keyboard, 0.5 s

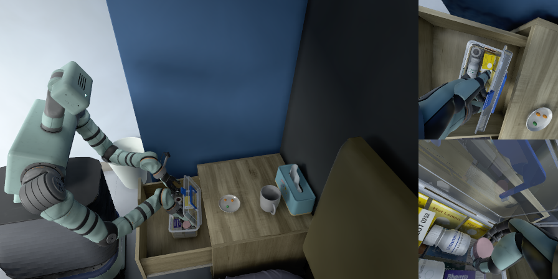R -145 1173 740, 2 100 -1, 91 -2 -42, 34, tips 13 15 104, 20 62 105, 5 62 105. L -153 996 819, 90 23 -37, 21 -97 -9, 0, tips 55 -80 67, 19 -67 88, 4 -70 93. Base. Camera 1546, -2 65 76, 100 3 0

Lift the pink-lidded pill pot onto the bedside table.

R> a23 r38 s12 q22 l3 x15
